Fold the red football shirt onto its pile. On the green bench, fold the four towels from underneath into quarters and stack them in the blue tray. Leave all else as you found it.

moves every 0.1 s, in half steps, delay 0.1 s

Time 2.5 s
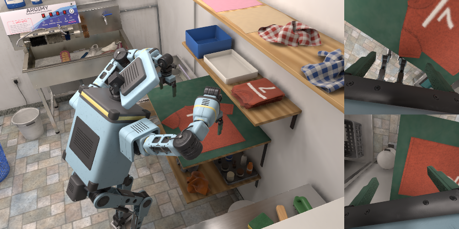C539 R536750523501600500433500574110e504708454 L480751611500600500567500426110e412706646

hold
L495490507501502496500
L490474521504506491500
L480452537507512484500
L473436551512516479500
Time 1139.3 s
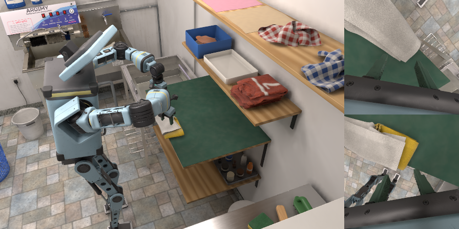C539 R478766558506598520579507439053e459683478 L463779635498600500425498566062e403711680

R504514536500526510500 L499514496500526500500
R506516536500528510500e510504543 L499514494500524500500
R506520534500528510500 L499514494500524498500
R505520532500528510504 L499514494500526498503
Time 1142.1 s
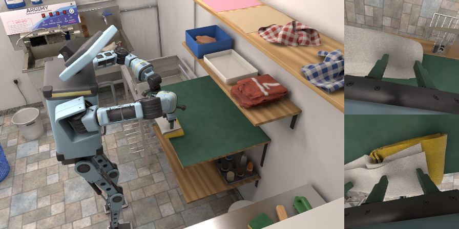C539 R480791580495598517529518406064e465699506 L459798633500600500471500596058e402719680

R500514500 L500510500500500500497
R500508500 L500506500500500500496
hold
hold
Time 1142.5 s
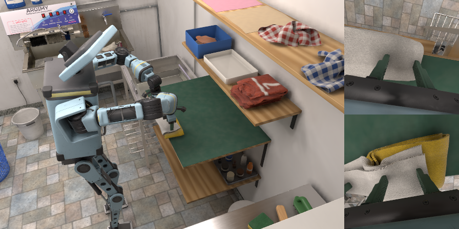C539 R480794580495599517529517406064e465700507 L459799633500600500471500596054e402720680

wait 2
R502502502 L502504502500500500503
R504502501 L504502501
R507502503 L506502501
R511500504 L510502500500500500497
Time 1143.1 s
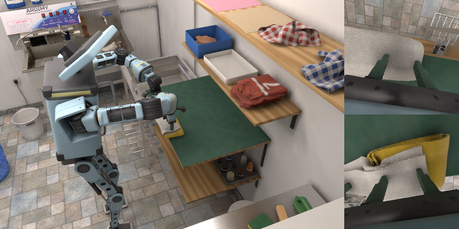C539 R480794580495599516529517406064e465701507 L459799633500600500471500596057e402721680

R513502503 L513502501
R513502503 L513502501
R511502504 L513502501
R511500504 L511502502
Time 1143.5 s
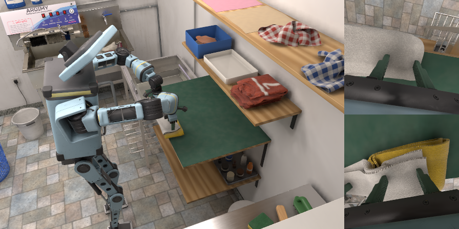C539 R482794581495599516529517406064e465701508 L461799633500600499471501596054e403721679

R509502502 L508502500
R507502503 L506502501502500500503
hold
hold
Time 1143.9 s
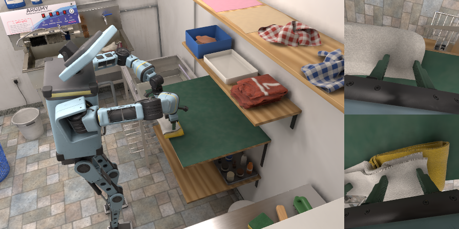C539 R483794581495599516529517406064e465702508 L462799633500600500471500596057e404721678

L502502500500500500497
hold
hold
hold
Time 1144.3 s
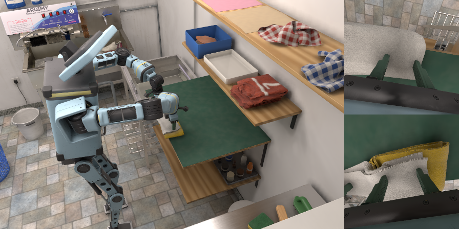C539 R483794581495599516529517406064e465702508 L462799633500600500471500596054e404721678

hold
R504490499 L502500502
R504476499 L502496502
R501462494502498500500e499468486 L502490502500498500503
R495454485502494500497 L502488500
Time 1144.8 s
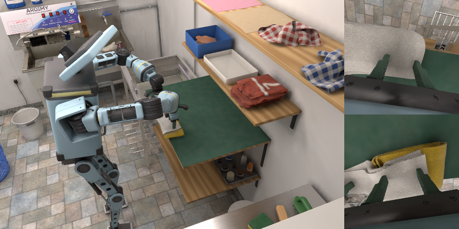C539 R483790581495598517529517406064e465700507 L462798633500600500471500596055e404721678

R492452475500486498500 L500486500500500500497
R491454469499482496500 L500484500
R490458465501480496500 L498488502500500500503
R489460461502480498500 L497490505500500498508
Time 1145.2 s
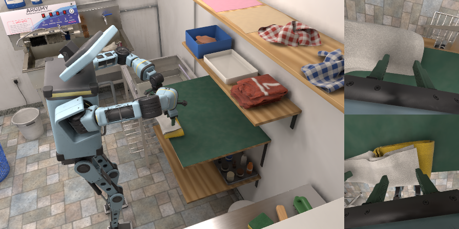C539 R482780575495599517539517409061e465693501 L462795633500600500471500596054e404719678

R489462459502478498500 L498492509498500498500
R487464460501478496496 L498494509496500499504
R486470456501480494500 L498496511496500499500
R486474454501480494500 L496496511496500499504
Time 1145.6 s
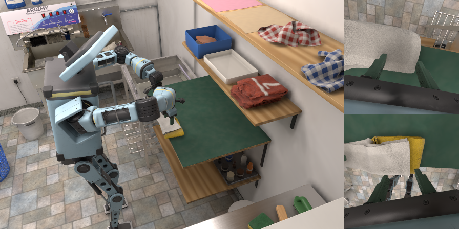C539 R479772567496598517554517417057e463688490 L462794635501600498471502596066e402718680

R483478453501480494500 L497496513496500499500e490492510
R483480453500480492496 L496496511496500499500
R483482453500480492500 L498496509
R483482453500480492500 L497500507498500500500
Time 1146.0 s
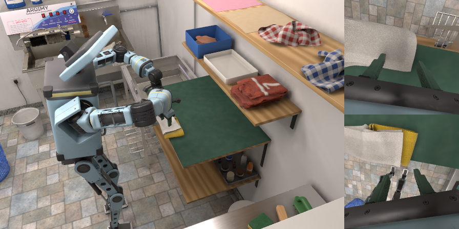C539 R475767556499598518566514426053e460684479 L461793637502600495471506595070e400717683

R483480453502480491500 L499500504
R484480454503482493497 L500500502500500500503
R487486462501486496500
R490490474499488496500e484492473
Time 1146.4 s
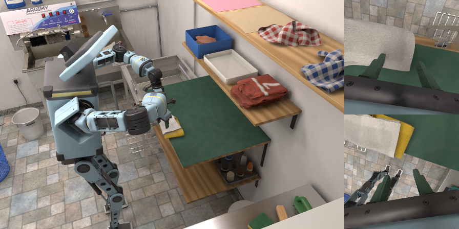C539 R472763546502598519577511437050e454683466 L461792638502600494471506595073e399717683

R495494487
hold
R500502500
hold
